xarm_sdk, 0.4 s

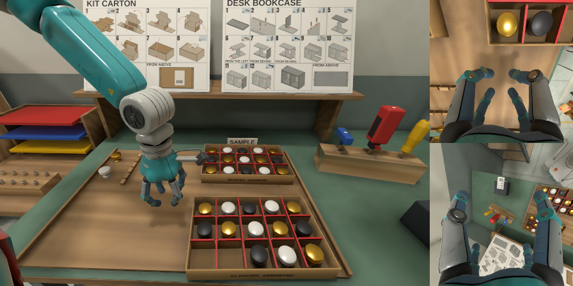R 496 -43 569, 24 -34 -91, 4 94 -34, 126, tips 0 -73 123, 72 0 123, 0 72 123, -72 0 123. L 313 319 76, 0 -1 -100, -14 -99 1, 38, tips 0 26 123, 26 0 124, 0 -26 123, -26 0 123. Base. Head 37 32. Camera 148 54 405, 68 51 -53, 60 -80 0
right.set_servo_cartesian([495.9, -42.9, 568.8, -159.3, 14.0, -177.5])
right.set_gripper_position(850)
right.move_thumb(0.0, -72.6, 123.2)
right.move_index(72.4, 0.0, 123.3)
right.move_middle(0.0, 72.4, 123.3)
right.move_ring(-72.4, 0.0, 123.3)
left.set_servo_cartesian([313.2, 319.0, 75.6, 179.2, -0.3, -7.9])
left.set_gripper_position(259)
left.move_thumb(0.0, 25.9, 123.4)
left.move_index(25.6, 0.0, 123.7)
left.move_middle(0.0, -26.0, 123.4)
left.move_ring(-25.8, 0.0, 123.4)
base.move(0.0, 0.0, 0.0)
head.move(37.0, 32.1)

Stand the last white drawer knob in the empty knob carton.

right.set_servo_cartesian([495.9, -42.9, 568.7, -159.3, 14.0, -177.5])
left.set_servo_cartesian([301.3, 419.7, 75.2, 179.5, -0.6, -7.8])
left.set_gripper_position(275)
left.move_thumb(0.0, 26.7, 123.4)
left.move_index(27.1, 0.0, 123.7)
left.move_middle(0.0, -27.0, 123.4)
left.move_ring(-26.8, 0.0, 123.4)
